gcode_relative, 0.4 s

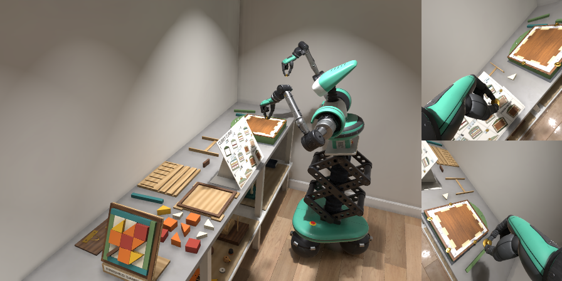R 450 -238 418, -1 0 -100, 92 40 -1, 2, tips 15 35 125, 16 58 126, 7 45 63, -10 43 56, -22 42 51. L 416 337 302, 0 0 -100, -96 29 0, 1, tips 15 -36 125, 16 -59 125, 6 -45 62, -10 -43 56, -22 -42 51. Base. Camera -101 2269 1089, 38 -82 -43, -91 -42 0

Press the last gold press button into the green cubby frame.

T1 G91 G1 X0.0 Y0.0 Z0.0 A0.0 B0.0 C0.0 S0.0
T2 G91 G1 X20.2 Y-61.0 Z-10.3 A0.2 B0.0 C-3.0 S0.0
